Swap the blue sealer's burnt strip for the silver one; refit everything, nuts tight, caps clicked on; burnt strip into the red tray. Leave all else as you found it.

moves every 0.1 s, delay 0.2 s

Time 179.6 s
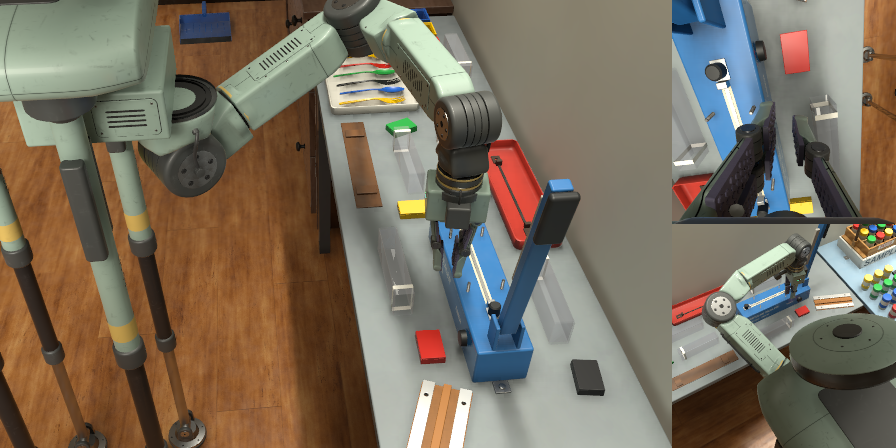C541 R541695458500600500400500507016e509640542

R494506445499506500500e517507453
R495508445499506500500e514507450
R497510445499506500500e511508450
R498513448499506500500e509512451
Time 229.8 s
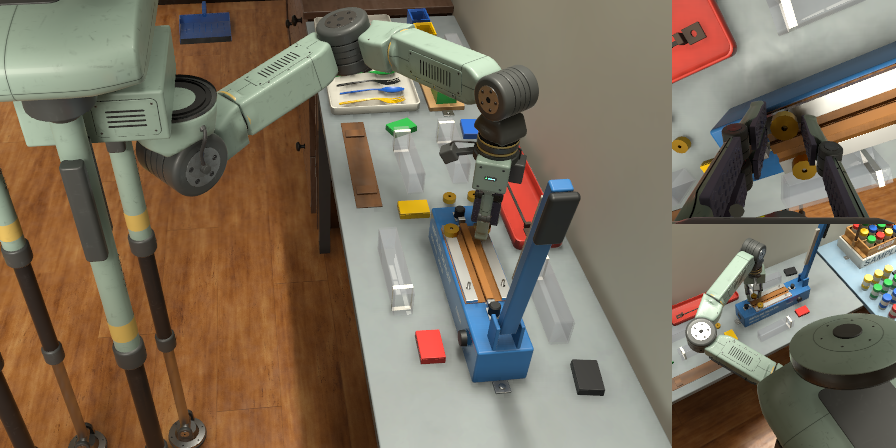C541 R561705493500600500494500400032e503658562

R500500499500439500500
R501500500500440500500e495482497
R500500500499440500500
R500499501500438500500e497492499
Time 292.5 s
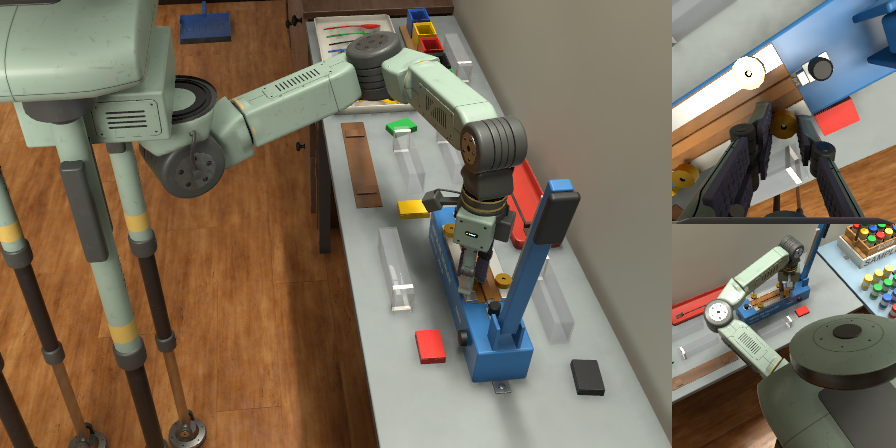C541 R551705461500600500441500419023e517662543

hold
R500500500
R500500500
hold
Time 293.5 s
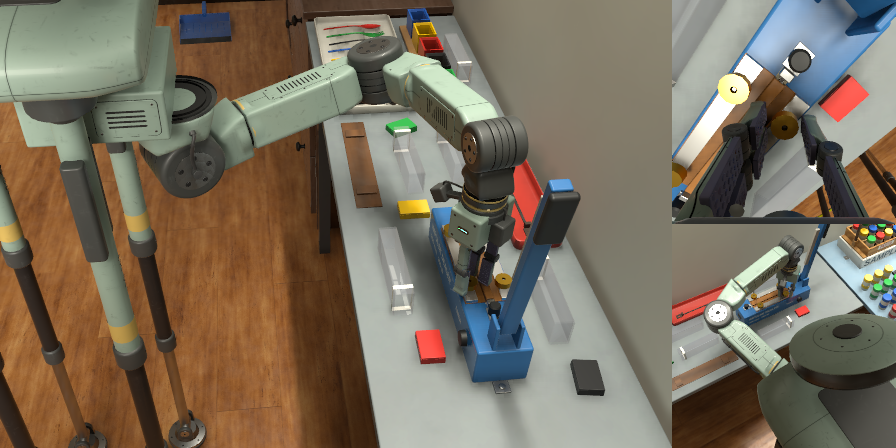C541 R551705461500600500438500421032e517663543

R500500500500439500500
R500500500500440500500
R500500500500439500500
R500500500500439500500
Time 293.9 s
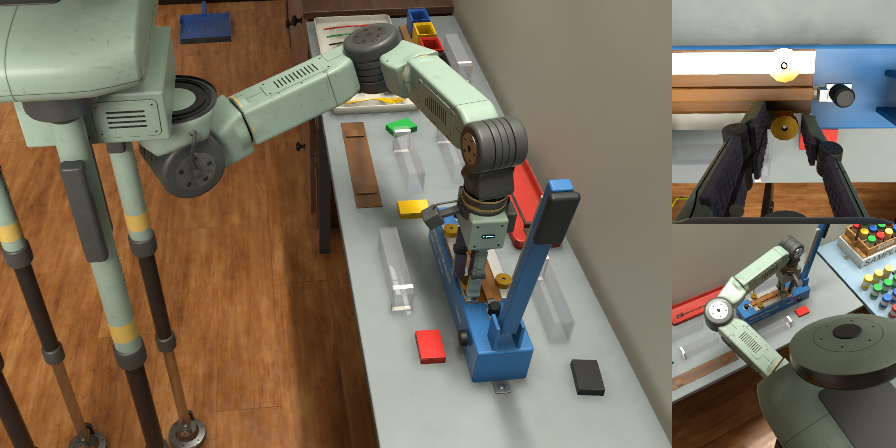C541 R551705461500600500522500402032e516658543

R500500500500438500500
R500500500500438500500
R500499500500440500500e498493499
R500499500500439500500
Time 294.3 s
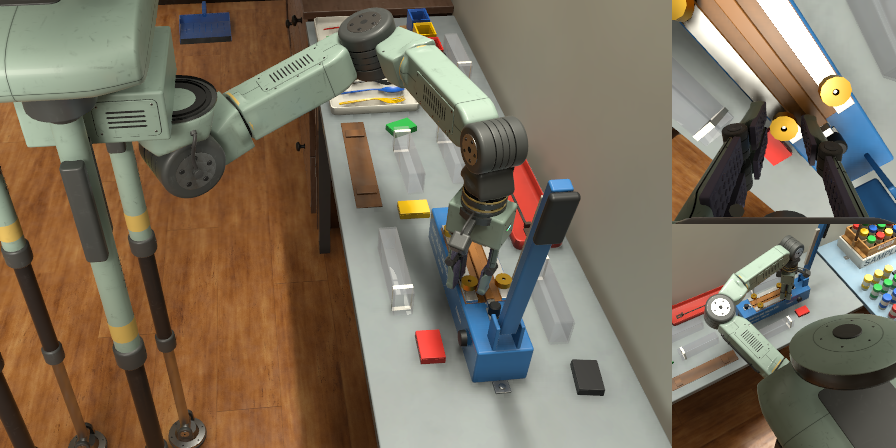C541 R551705461500600500594500467032e513649543

R500500500500440500500e499498501
R500500500500440500500e500502501
R500501500500440500500e499499501
R500500500500440500500e500501501
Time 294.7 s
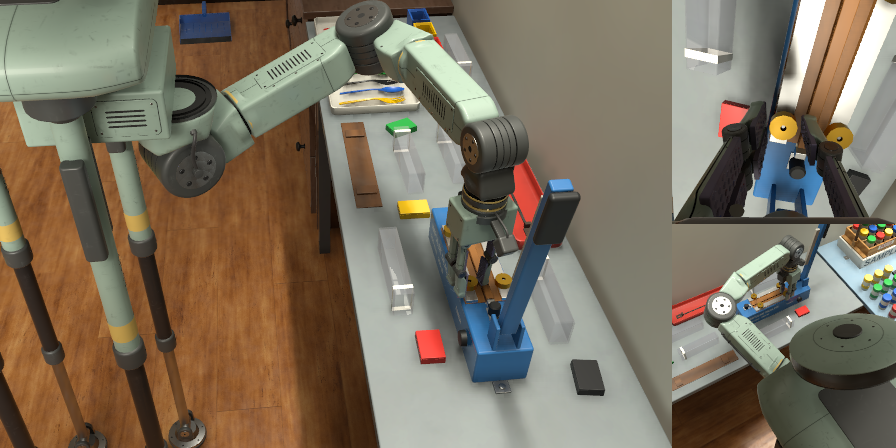C541 R551705461500600500590500543032e513648543

R500499500500439500500e500499500
R500500500500440500500e501504501
R500500500500438500500e500500500
R500501500500439500500e501502500
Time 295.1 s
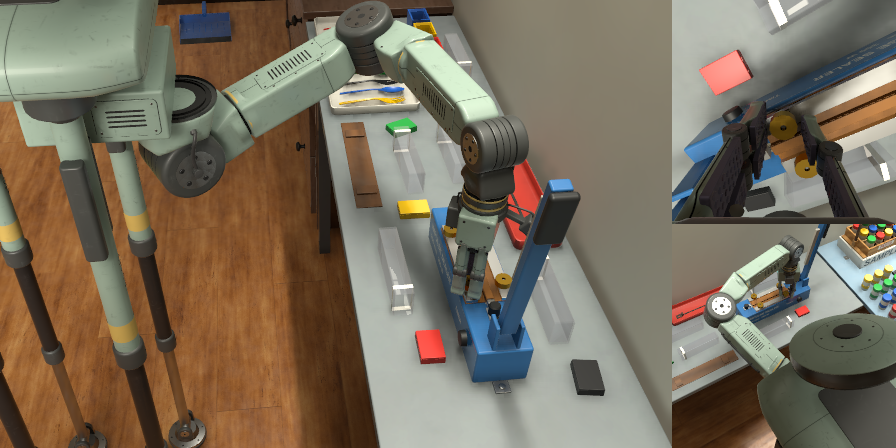C541 R551705461500600500512500599032e513649543

R500500500500440500500e500500500
R500500500500445500482
R500500500500465500500
R500499500500487500500
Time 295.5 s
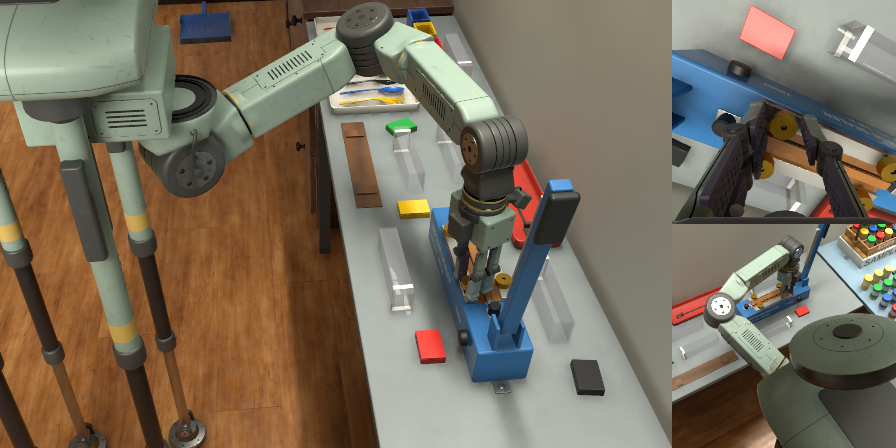C541 R551705461500600500432500574032e512648543

hold
hold
hold
R501500500500504500500
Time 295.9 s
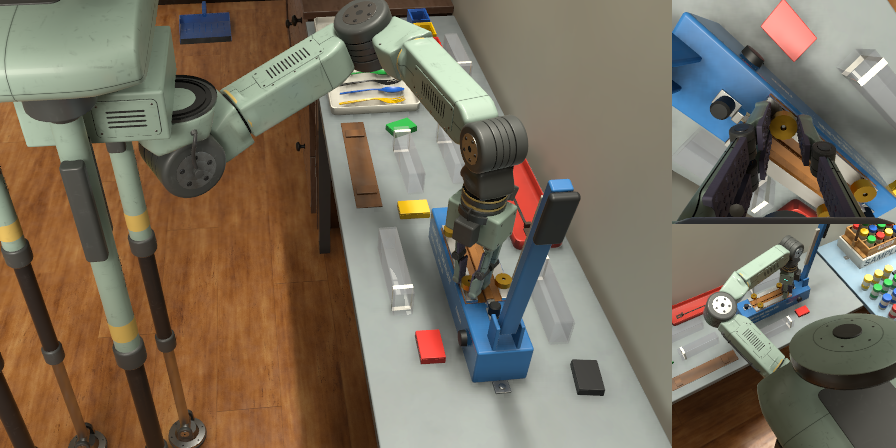C541 R551705461500600500424500565023e512647543

R501500500500521500500e503508501
R501500500500541500500
R500500500500554500500
R500500500500559500500
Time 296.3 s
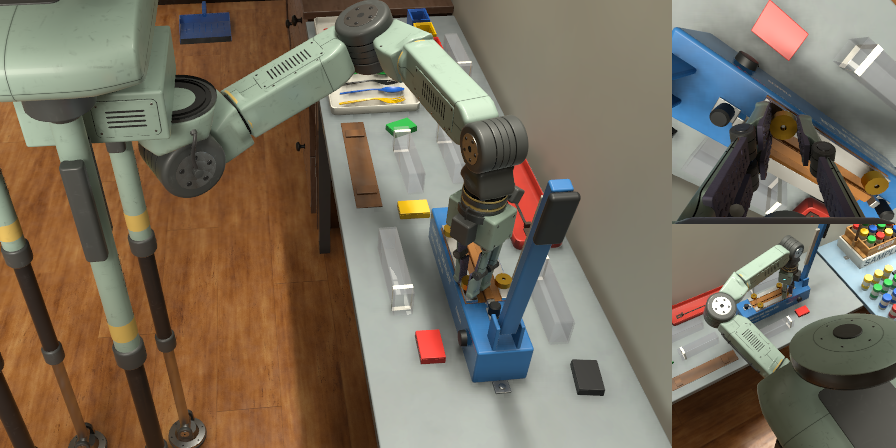C541 R551705461500600500447500585023e513649543

R500500500500562500500
R500500500500561500500e506518500
R500500500500560500500
R500500500500562500500
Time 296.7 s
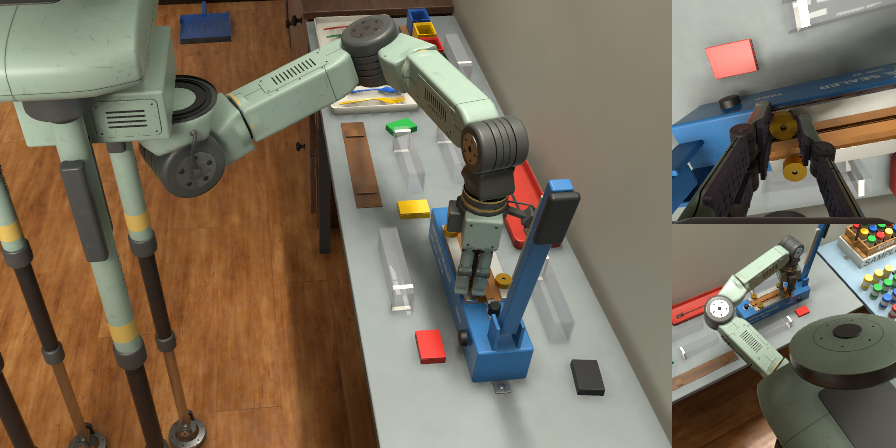C541 R551705461500600500531500595023e515656543

R500500500500562500500e501505500
R500500501500562500500e499499501
R500500501500561500500
R500500501500560500500e500502501
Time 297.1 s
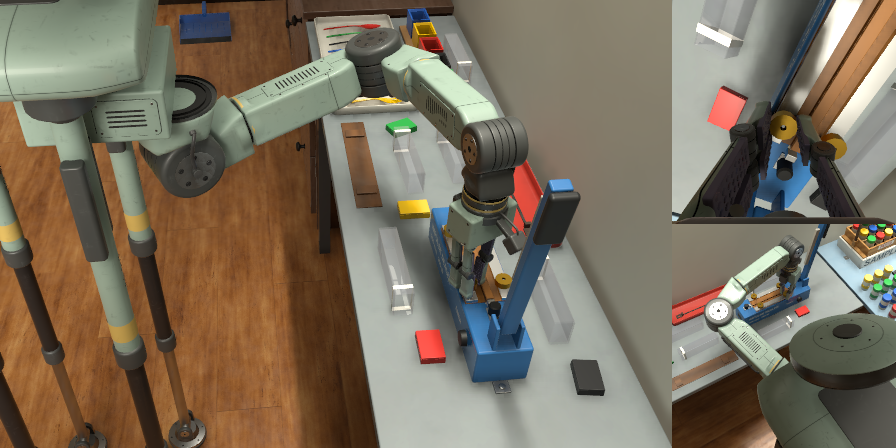C541 R551705461500600500590500544023e516659543

R500500501500561500500e498496502
R500500501500561500500
R500500501500560500500e501504500
R500500501500562500500e499496500
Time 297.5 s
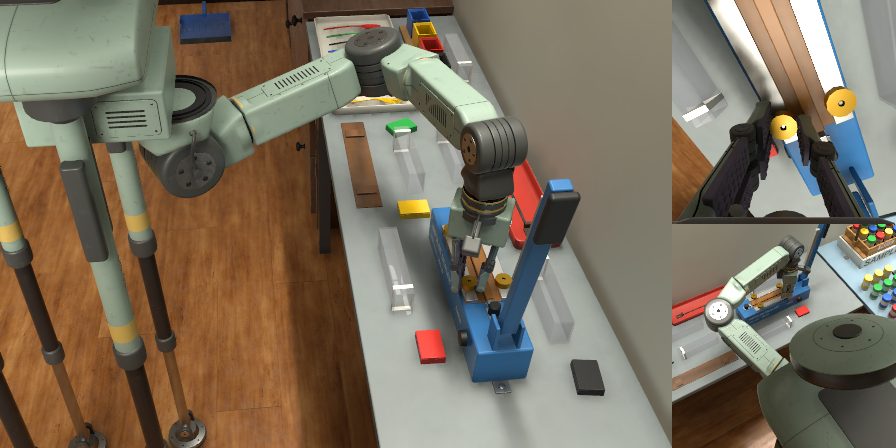C541 R551705461500600500591500459023e516659543

R500500501500561500500
R500500501500561500500
R500500501500560500500e499496500
R501500501500559500500
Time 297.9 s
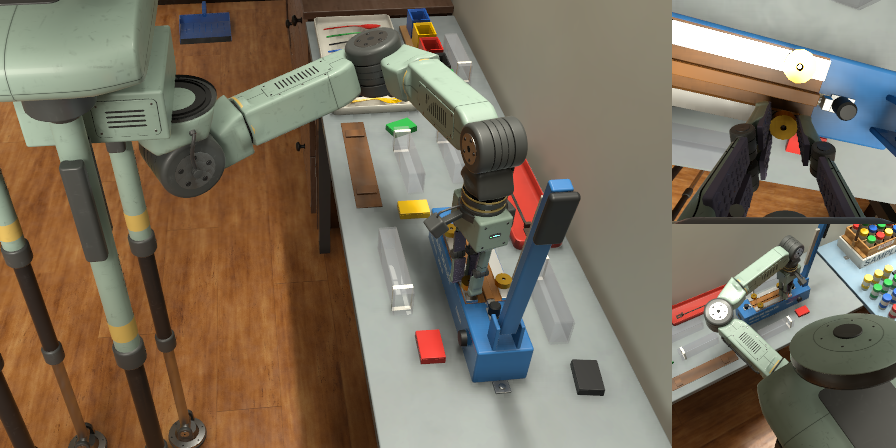C541 R551705461500600500512500401023e517661543

R501500501500557500500
R501500501500552500510
R501500501500532500509
hold
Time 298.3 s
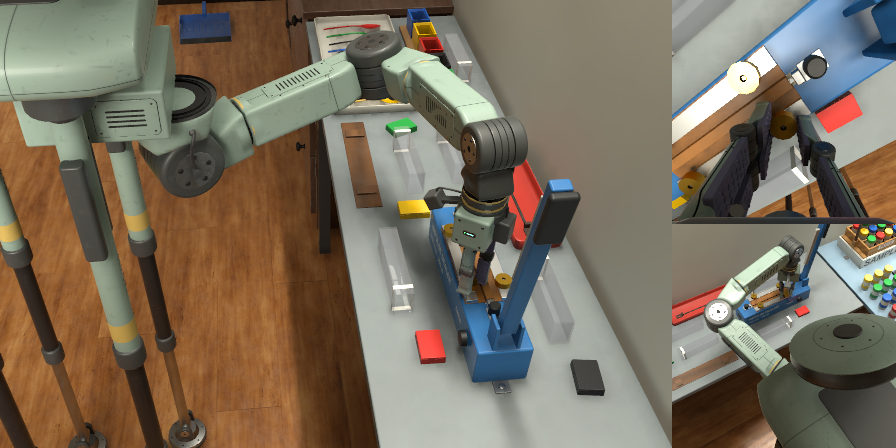C541 R551705461500600500436500423023e517662543

R500500500500502500500
hold
hold
hold
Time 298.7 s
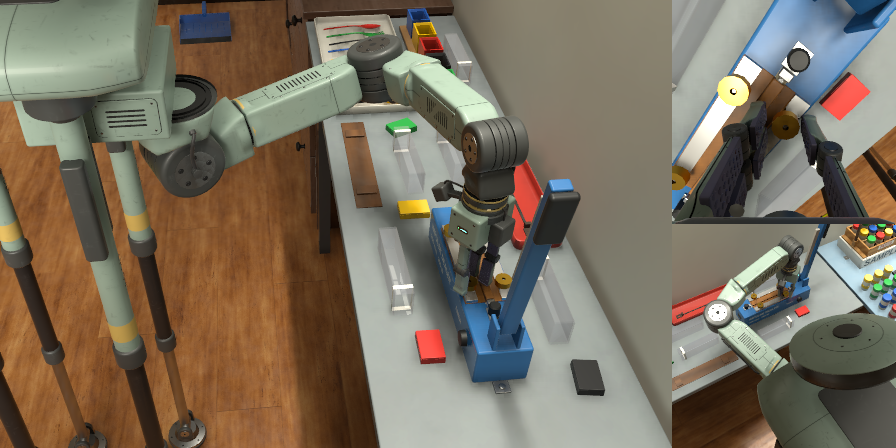C541 R551705461500600500428500430032e517662543

hold
R500500500500476500500
R500500500500451500500
R500500500500440500500
R500500500500439500500e495483501
R500500500500440500500
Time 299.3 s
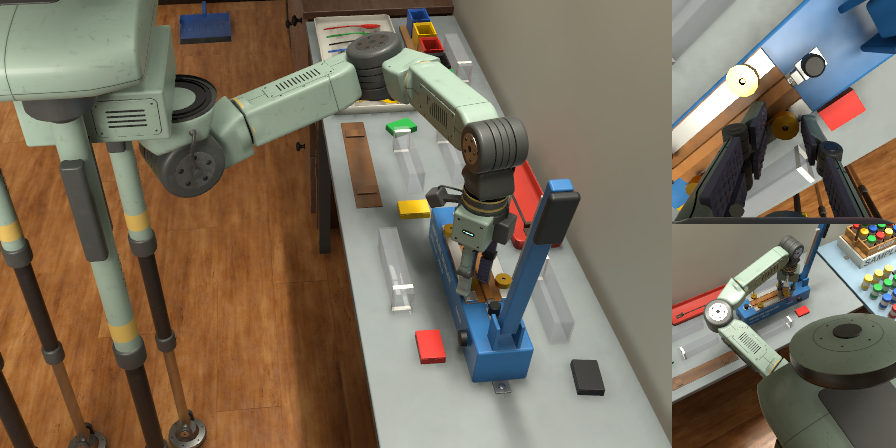C541 R551705461500600500466500406032e516659543

R500500500500438500500
R500500500500438500500
R500500500500439500500
R500499500500440500500
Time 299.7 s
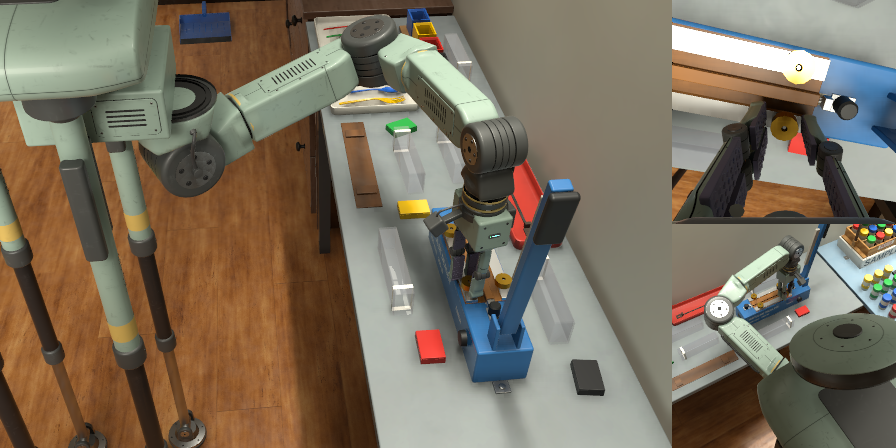C541 R551705461500600500552500415032e514652543

R500500500500439500500e498496500
R500500500500438500500
R500500500500439500500e501504501
R500499500500439500500e500502502
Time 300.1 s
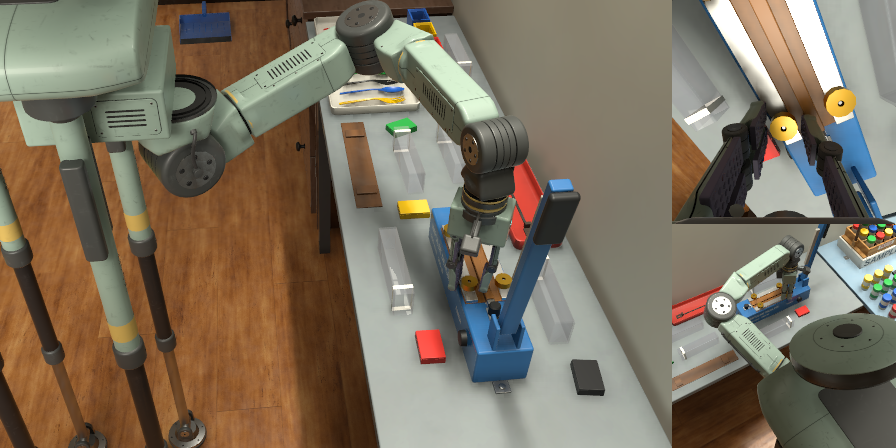C541 R551705461500600500599500487032e513648543

R500500500500439500500e499499501
R500500500500439500500e500500500
R500500500500439500500
R500500500500440500500e501502500
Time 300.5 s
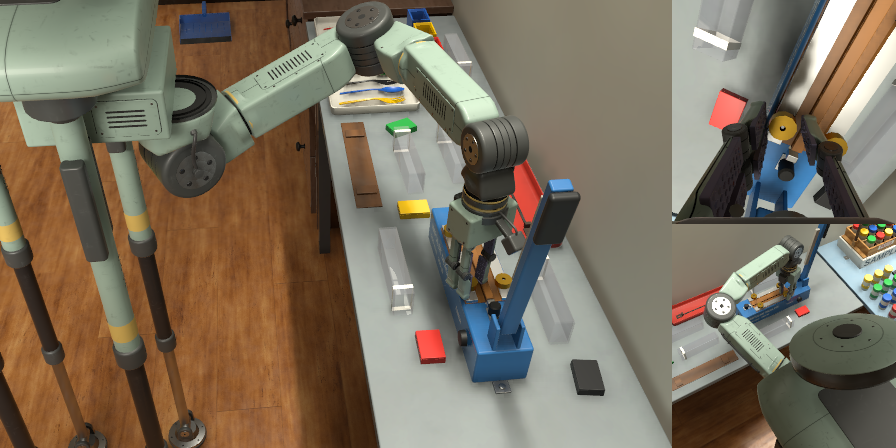C541 R551705461500600500572500570032e513649543

R500500500500438500500e500501500
R500501500500439500500e501504501
R500500500500438500500e500500500
R500500500500439500500e501501499
